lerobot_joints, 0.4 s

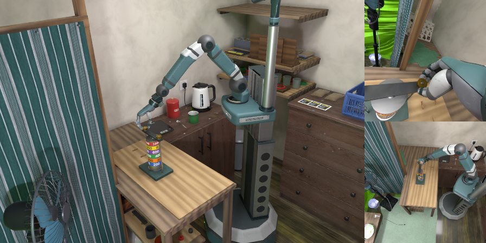R joints -9 31 106 4 21, 653 119 277, 4 23 -97, 99 -14 1, 19, tips 12 29 124, 25 64 125, 6 63 125. Torso joints 792. Base. Camera 659 1692 1116, -13 -88 -46, -98 17 -5
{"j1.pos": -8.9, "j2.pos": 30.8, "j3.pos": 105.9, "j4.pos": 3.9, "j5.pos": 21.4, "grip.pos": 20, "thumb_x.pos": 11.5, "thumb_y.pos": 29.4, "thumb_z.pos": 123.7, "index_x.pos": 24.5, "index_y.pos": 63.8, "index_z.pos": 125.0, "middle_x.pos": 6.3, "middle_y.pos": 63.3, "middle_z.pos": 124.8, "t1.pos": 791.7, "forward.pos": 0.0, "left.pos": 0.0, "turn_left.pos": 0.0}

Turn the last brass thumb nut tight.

{"j1.pos": -8.6, "j2.pos": 30.5, "j3.pos": 107.4, "j4.pos": 1.4, "j5.pos": 28.1, "grip.pos": 4, "thumb_x.pos": 23.5, "thumb_y.pos": 59.4, "thumb_z.pos": 111.7, "index_x.pos": 21.5, "index_y.pos": 49.8, "index_z.pos": 119.9, "middle_x.pos": 5.1, "middle_y.pos": 49.5, "middle_z.pos": 118.6, "t1.pos": 791.7, "forward.pos": 0.0, "left.pos": 0.0, "turn_left.pos": 0.0}
